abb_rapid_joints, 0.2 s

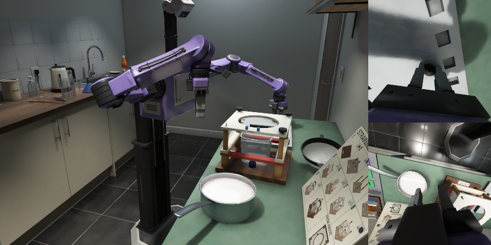R joints 119 76 89 113 49 146 -54, 410 -343 302, 0 0 -100, -58 82 0, 42. L joints 129 76 31 92 -58 -82 -74, 464 505 37, 0 0 -100, 96 -29 0, 28. Torso joints 765. Base. Camera 865 -1136 578, -52 79 -32, 84 54 -2
T_ROB_R: MoveAbsJ [119.0,76.0,89.0,112.8,49.2,146.0,-53.7], vmax, fine, tool0;
T_ROB_R: g_MoveTo 41.7;
T_ROB_L: MoveAbsJ [128.7,76.5,31.0,91.6,-58.4,-81.8,-74.1], vmax, fine, tool0;
T_ROB_L: g_MoveTo 28.4;
Set_torso [764.7];
Set_base [0.0,0.0,0.0];

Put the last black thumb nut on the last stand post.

T_ROB_R: MoveAbsJ [119.0,76.1,89.0,112.9,49.2,146.0,-53.7], vmax, fine, tool0;
T_ROB_L: MoveAbsJ [134.8,78.2,31.3,94.8,-56.5,-89.5,-70.1], vmax, fine, tool0;
T_ROB_L: g_MoveTo 0.0;
